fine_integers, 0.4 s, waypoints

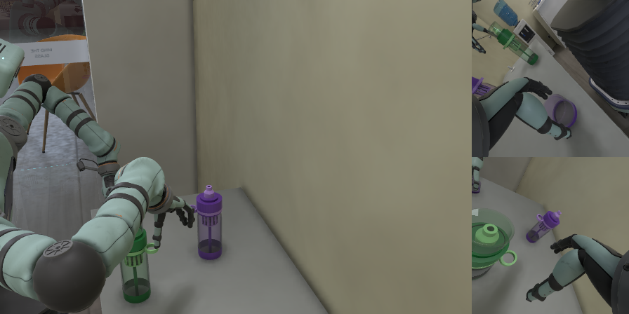R 449 -148 1006, 0 0 -100, 78 63 0, 81, tips 13 -10 103, 18 89 104, 4 90 105. L 338 247 840, 0 -1 -100, -9 100 -1, 70, tips 12 2 104, 18 -81 105, 3 -80 105. Base. Camera 302 -1028 1606, 28 86 -43, 95 -31 1
44883,-14818,100612,-13521,-28352,-63,8060,1298,-1000,10282,1757,8945,10409,368,8954,10496,33829,24746,84021,1346,-31370,94,7017,1235,243,10415,1797,-8052,10532,291,-8016,10503,0,0,0

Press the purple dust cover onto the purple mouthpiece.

44858,-14836,100607,-13517,-28349,-72,8060,1292,-1080,10269,1762,8945,10422,376,8930,10479,33814,24746,83309,1340,-31391,63,7013,1297,166,10400,1791,-8119,10518,294,-8036,10504,18,-2,-1
